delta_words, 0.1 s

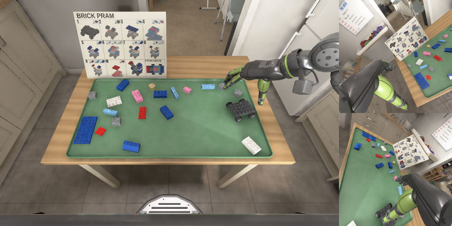R 239 388 347, 0 100 6, -82 -4 58, 96, tips 15 -12 123, 21 106 124, 4 106 125, -13 107 122, -28 104 102. L -381 201 245, 0 100 0, 0 0 -100, 96, tips 15 12 123, 21 -106 124, 4 -106 125, -12 -107 122, -28 -104 102. Base. Head 0 55. Camera 594, 0 82 57, 100 0 0

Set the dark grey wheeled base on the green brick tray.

R right 5 down 1 near 10 tipnear 3 cw 1t500500500i500500500r500500500l500500500 L right 0 B500500500 E501500
